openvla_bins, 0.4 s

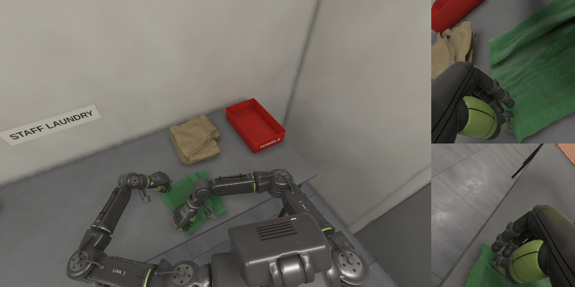R -119 353 904, 4 64 76, -83 45 -33, 1, tips 14 39 123, 23 55 126, 3 56 125, -13 56 122, -28 58 110. L -236 225 1017, 7 62 78, -79 52 -34, 1, tips 14 -39 123, 23 -57 127, 3 -55 126, -13 -55 122, -28 -58 110. Base. Camera 973, -4 -64 -77

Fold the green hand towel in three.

129 129 130 128 128 128 96 128 123 128 127 134 127 129 133 128 128 137 128 129 137 127 129 129 130 128 128 130 95 128 134 128 127 122 127 129 119 127 128 119 128 128 121 127 128 128 128
